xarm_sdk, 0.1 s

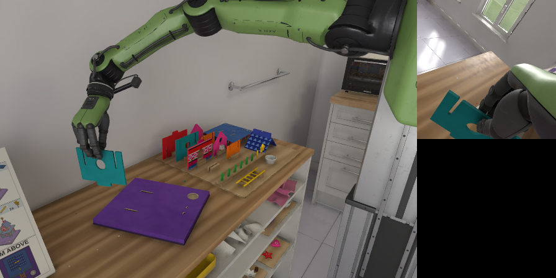R 385 -625 1108, 3 9 -99, 92 38 7, 0, tips 15 39 124, 23 54 125, 7 54 125, -10 43 56. Base. Camera 755 -7 1439, -73 -56 -39, -61 79 3
arm.set_servo_cartesian([385.0, -625.0, 1108.1, 176.1, -4.3, 112.5])
arm.set_gripper_position(0)
arm.move_thumb(14.7, 39.2, 124.2)
arm.move_index(23.2, 54.2, 125.3)
arm.move_middle(6.8, 53.5, 124.9)
arm.move_ring(-10.0, 43.1, 56.1)
base.move(0.0, 0.0, 0.0)

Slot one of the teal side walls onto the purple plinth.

arm.set_servo_cartesian([353.1, -622.4, 1064.7, 176.4, -2.3, 113.5])
arm.set_gripper_position(2)
arm.move_thumb(14.0, 48.3, 121.1)
arm.move_index(22.7, 49.4, 123.4)
arm.move_middle(5.6, 48.5, 122.1)
